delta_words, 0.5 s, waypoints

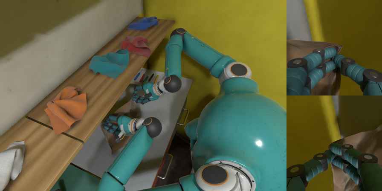R -84 616 598, -72 61 33, 47 78 -42, 0, tips 0 -8 146, 12 2 147, -12 4 147. L -202 612 434, -83 41 38, -30 -90 32, 0, tips 0 7 146, 12 -5 147, -12 -3 148. Base. Camera 1659, -5 71 70, 100 7 0

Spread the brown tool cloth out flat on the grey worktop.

R left 54 up 16 away 36 tipaway 11 ccw 4 tipleft 9 open 1t500508497i500493497m500492497 L left 33 up 18 away 24 tipaway 9 ccw 2 tipleft 3t500491496i500507497m500508496 B500500500
